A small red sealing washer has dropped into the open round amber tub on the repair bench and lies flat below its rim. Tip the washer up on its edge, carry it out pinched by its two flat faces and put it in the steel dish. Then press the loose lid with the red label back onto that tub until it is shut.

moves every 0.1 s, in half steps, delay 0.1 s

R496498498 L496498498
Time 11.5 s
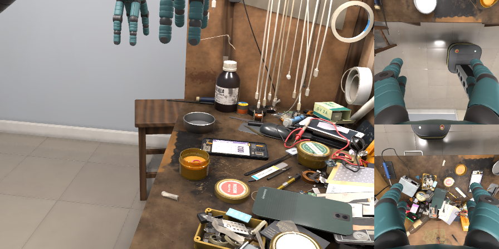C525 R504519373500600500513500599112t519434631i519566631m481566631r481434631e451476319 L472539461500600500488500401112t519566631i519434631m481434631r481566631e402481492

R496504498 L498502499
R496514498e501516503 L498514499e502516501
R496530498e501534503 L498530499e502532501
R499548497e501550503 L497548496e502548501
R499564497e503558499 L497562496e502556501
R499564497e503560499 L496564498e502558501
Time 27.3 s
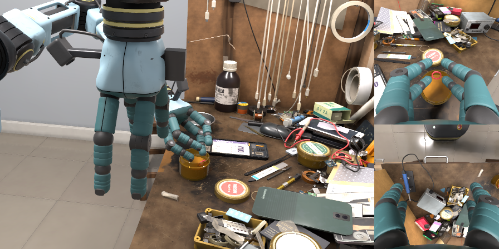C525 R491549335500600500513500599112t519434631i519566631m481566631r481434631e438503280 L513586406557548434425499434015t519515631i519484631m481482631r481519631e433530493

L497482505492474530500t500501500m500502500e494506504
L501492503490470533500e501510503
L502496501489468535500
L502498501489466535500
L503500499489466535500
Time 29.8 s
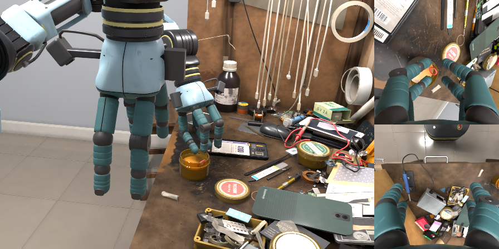C525 R491549335500600500513500599112t519434631i519566631m481566631r481434631e438503280 L517586408530587460549450429017t519517631i519483631m481483631r481517631e447515480

hold
L498498499
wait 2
L504508491500504500500
L509520487500506500500
L512528486500506500500
L507528490
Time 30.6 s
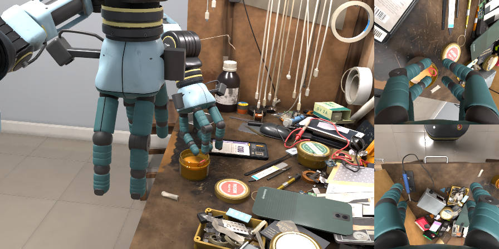C525 R491549335500600500513500599112t519434631i519566631m481566631r481434631e438503280 L518587407528587459550450429017t519517631i519483631m481483631r481517631e448515478

L503522495
L499514497
L500508496
L501504494
L502502492
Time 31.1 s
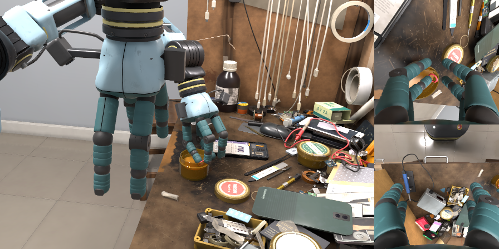C525 R491549335500600500513500599112t519434631i519566631m481566631r481434631e438503280 L519591406528587459548450428017t519517631i519483631m481483631r481517631e451516477

L504500488
L504498488
L505498489
hold
L499500497t500499500i500502500m500501500r500498500
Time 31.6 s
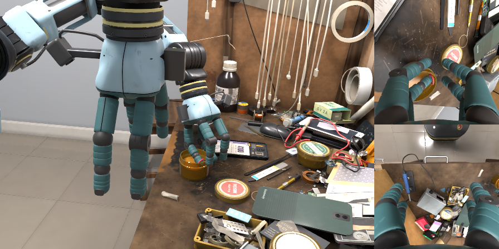C525 R491549335500600500513500599112t519434631i519566631m481566631r481434631e438503280 L520592404528587459548450428017t519517631i519483631m481483631r481517631e452516475

L497502501t500497499i500505499m500504499r500496499
L496502503
L496500503r500497499
Lt500499500i500502499m500503499r500498499
Lt500499500
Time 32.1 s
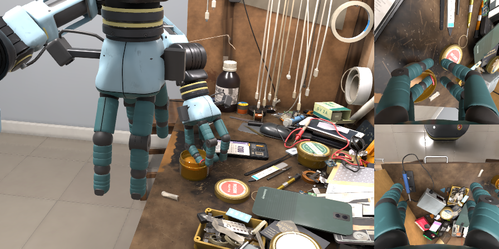C525 R491549335500600500513500599112t519434631i519566631m481566631r481434631e438503280 L520592404528587459548450428011t519514630i519487631m481486630r481514630e453516475

Lr500499500
Lt500499500i500501500m500501500r500499500
hold
Lm500501500r500499500
Lt500499500i500501500
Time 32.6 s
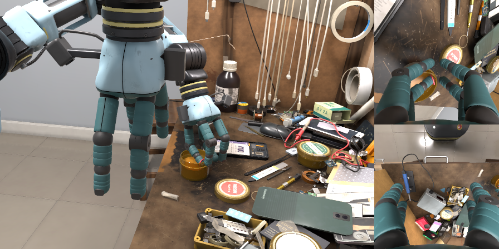C525 R491549335500600500513500599112t519434631i519566631m481566631r481434631e438503280 L520592404528587459548450428008t519513630i519489630m481488630r481512630e452516475

Lr500499500
Lm500501500
L498496499i500501500m500502500r500499500
L499492497t500499500
L499490497
L499488497r500499500
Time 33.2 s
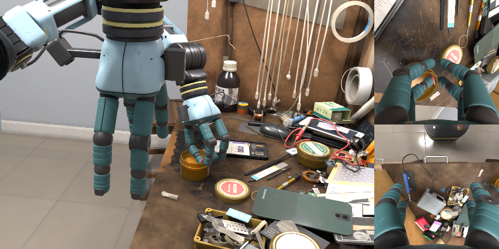C525 R491549335500600500513500599112t519434631i519566631m481566631r481434631e438503280 L520592404528587459548450428005t519512630i519490630m481489630r481511630e452516475

Lt500501501i500498501m500499501r500501501
L497494501r500502501
L496496503t500499500i500502500m500502500r500499500
L494498504t500498499i500503499m500503499r500498499
Lt500495500i500504500m500504500r500496500
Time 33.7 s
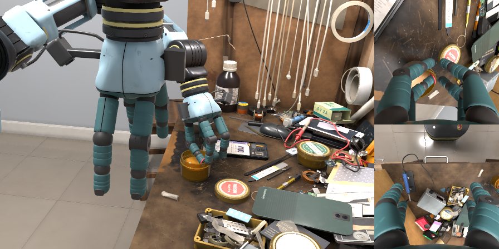C525 R491549335500600500513500599112t519434631i519566631m481566631r481434631e438503280 L520590404528587459548450428006t519512631i519489631m481489631r481511631e452515475

L496498503i500503501m500504501r500497501
L497498501t500496501i500503501m500504501r500497501
L498496499t500499500i500501500m500501500r500499500
L498494499t500499499i500502499m500503498r500498499
L498490499i500502498r500498498
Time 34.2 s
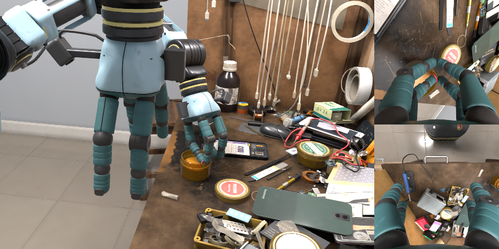C525 R491549335500600500513500599112t519434631i519566631m481566631r481434631e438503280 L520590405528587459548450428000t519507632i519493631m481492632r481509632e452515476

L496488503504500502500
L495488506507500504500
L492492512513500509500
L490494515519500512500
L491496513517500511500
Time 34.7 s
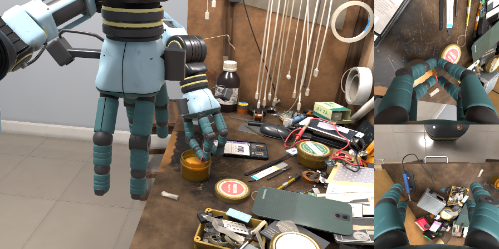C525 R491549335500600500513500599112t519434631i519566631m481566631r481434631e438503280 L520589405526588461549453427000t519507631i519493630m481493631r481509630e451514475

hold
hold
hold
hold
hold
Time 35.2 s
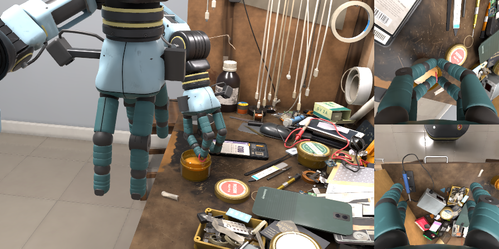C525 R491549335500600500513500599112t519434631i519566631m481566631r481434631e438503280 L519588407522592468551461424000t519507631i519493630m481493631r481509630e452512473

L496488498507500504500e508500493
L495478497513500509500e512490481
L494466499521502513500
L496460504523502516500
L496458530526512515500
L496460561529522514500
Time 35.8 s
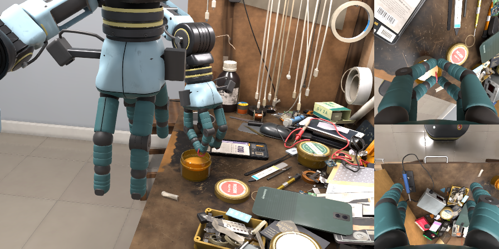C525 R491549335500600500513500599112t519434631i519566631m481566631r481434631e438503280 L518585408516596476553471420000t519507631i519493630m481493631r481509630e454510470

L494470596526534511500
L494480620521542508500
L494492633517548506500
L493500640515550505500
L492506641514552503500
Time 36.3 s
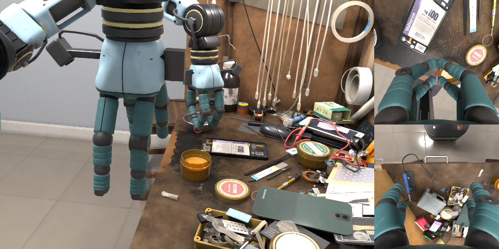C525 R491549335500600500513500599112t519434631i519566631m481566631r481434631e438503280 L517579425506599488536487408000t519507631i519493630m481493631r481509630e451510473

L493508640514552503500
L492512641514552503500e470536543
L494514638514550503500e474538538
L494514620512544504500
L494512596510534503500
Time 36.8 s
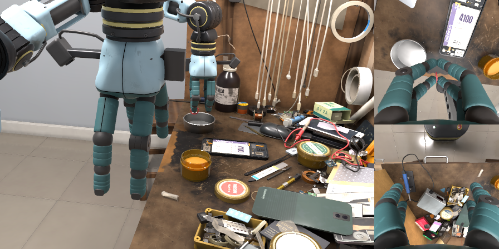C525 R491549335500600500513500599112t519434631i519566631m481566631r481434631e438503280 L516581452502600496503496400000t519507631i519493630m481493631r481509630e444516482

L495508560508522502500
L495504531
hold
hold
hold
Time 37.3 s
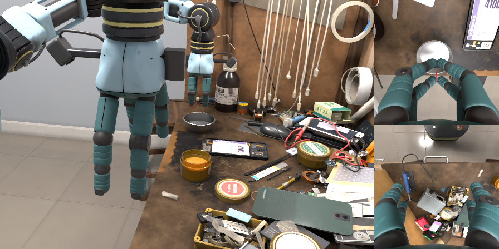C525 R491549335500600500513500599112t519434631i519566631m481566631r481434631e438503280 L515583465500600500488500401000t519507631i519493630m481493631r481509630e442519485

hold
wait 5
L502520492
L505542489
L506564487
L504570491
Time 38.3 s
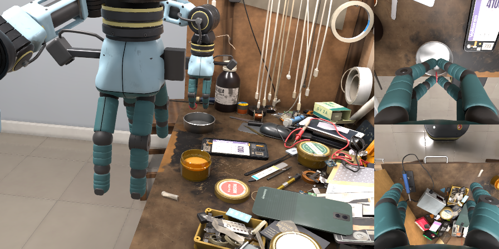C525 R491549335500600500513500599112t519434631i519566631m481566631r481434631e438503280 L516585464500600500487500401000t519507631i519493630m481493631r481509630e443519485

L500560496
L496544498
L496526503
L499514506
L499508511
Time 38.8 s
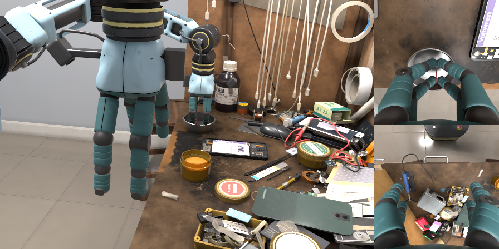C525 R491549335500600500513500599112t519434631i519566631m481566631r481434631e438503280 L517596464500600500488500401000t519507631i519493630m481493631r481509630e445521484

L501506512
hold
hold
Lt500501500i500499500m500500499r500499500
Lt500504500i500496500m500496500r500503500
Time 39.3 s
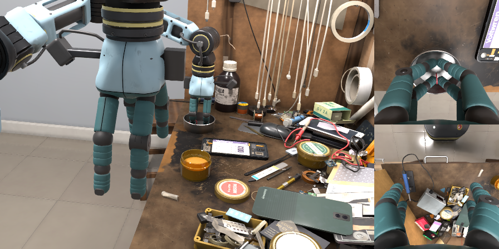C525 R491549335500600500513500599112t519434631i519566631m481566631r481434631e438503280 L517598466500600500488500401000t519507631i519493630m481493630r481508630e445522484

Lt500505500i500494501m500494501r500504501
Lr500504501
hold
Lt500501500
Lr500501500
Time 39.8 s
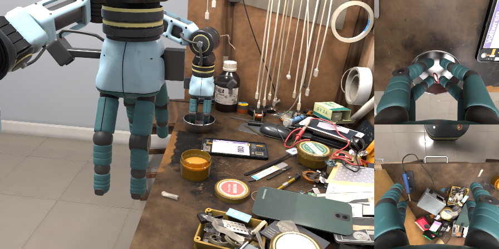C525 R491549335500600500513500599112t519434631i519566631m481566631r481434631e438503280 L517598466500600500488500401009t519512631i519488631m481488631r481512631e445522484

hold
hold
hold
L498482499
L498466499t500501500i500499500m500498500r500501500
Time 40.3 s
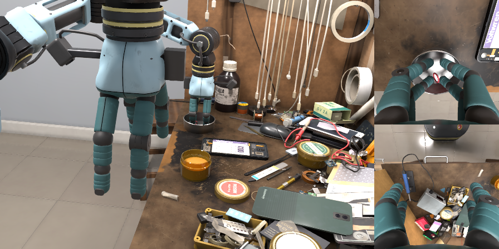C525 R491549335500600500513500599112t519434631i519566631m481566631r481434631e438503280 L517598466500600500488500401009t519513631i519487631m481488631r481513631e445522484

L496446498
L497432496t500506500i500494500m500494500r500506500
L499430479t500517500i500482500m500483500r500517500
L506434456t500528500i500472500m500472500r500528500
L512442423t500529500i500470500m500470500r500530500
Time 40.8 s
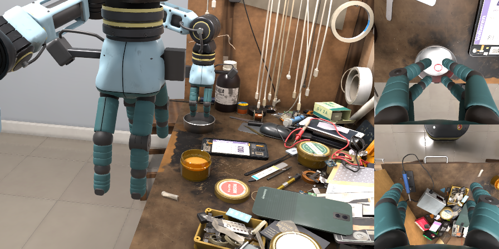C525 R491549335500600500513500599112t519434631i519566631m481566631r481434631e438503280 L517589465500600500488500401023t519520631i519481631m481481631r481519631e444520484

L517450394e539468453
L518464375
L519478364
L520492358
L521500356
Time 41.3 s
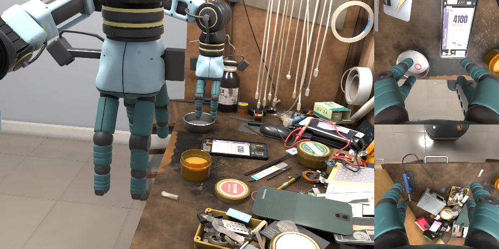C525 R491549335500600500513500599112t519434631i519566631m481566631r481434631e438503280 L520580446500600501488501401081t519549631i519452632m481452632r481548631e451513475

L521506356
L521510356e557502412
L522512354e561536423
L518512366e559570445
L511508403496500498500e546570467
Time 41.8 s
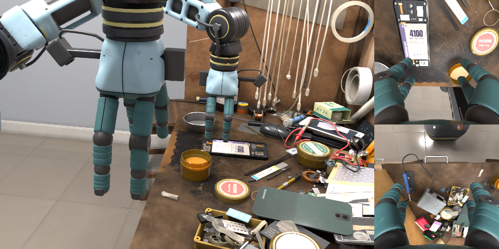C525 R491549335500600500513500599112t519434631i519566631m481566631r481434631e438503280 L525581419499600501487501401082t519549631i519451631m481451631r481549631e462511459

Le527550487
hold
L498500495
L498500499
hold
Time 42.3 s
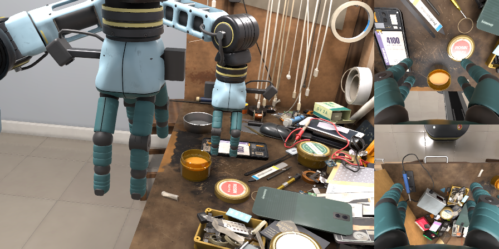C525 R491549335500600500513500599112t519434631i519566631m481566631r481434631e438503280 L527582406500600500487500401082t519549631i519451631m481451631r481549631e468520455

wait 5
L497498501
hold
hold
L499502493497506492500t500505500i500495500m500495500r500505500
L504504484496514487500
L507508472493522479500e493488505
